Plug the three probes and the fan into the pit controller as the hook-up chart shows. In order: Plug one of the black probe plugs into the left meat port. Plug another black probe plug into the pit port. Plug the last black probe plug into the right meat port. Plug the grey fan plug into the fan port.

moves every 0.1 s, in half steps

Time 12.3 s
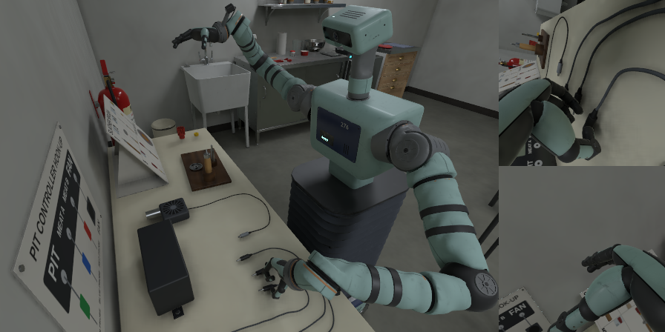C534 R454531466469534411405493531081t513490603i518589604m503590605e513561554 L511654341457589486530500405012t514478591i514444592m505463562e607618320

L502514499
L503506501i500505500
L503502501i500505500
Lt500499500
Lt500498500i501505500
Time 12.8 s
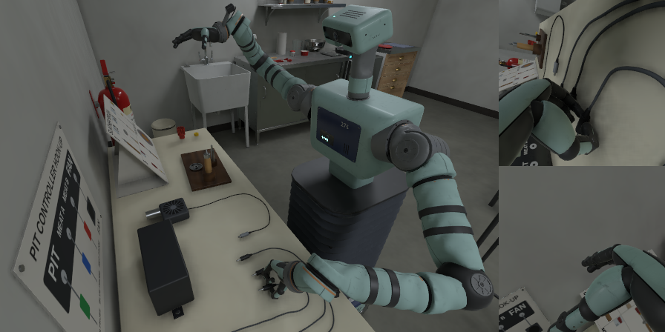C534 R454531466469533411405493531081t513490603i518589604m503590605e513561554 L511656341457589486530500405004t515473590i515450591m505463562e607621322

Lt500502500i500500501
Lt500499499i500502499m500500499
Lt501496497i501505497m500500497
Lt501493497i501506497
Lm500500497
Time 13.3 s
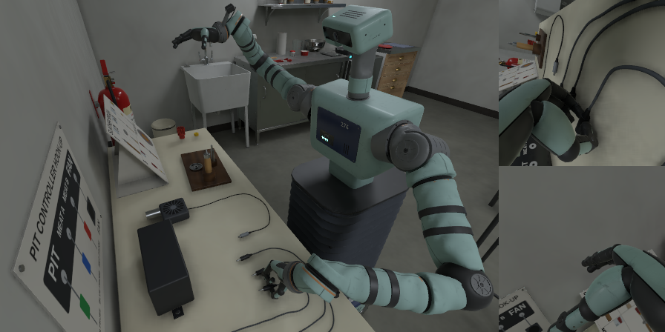C534 R454531466469534411405493531081t513490603i518589604m503590605e513561554 L511656341457589486530500405002t515472589i516452590m505463560e607621322

Lt501494498i501506498m500500497
L502498499
L498490501i501507498m500500497
L491478504t500493497i501507497
L477470512t500495498i501505498m500500497
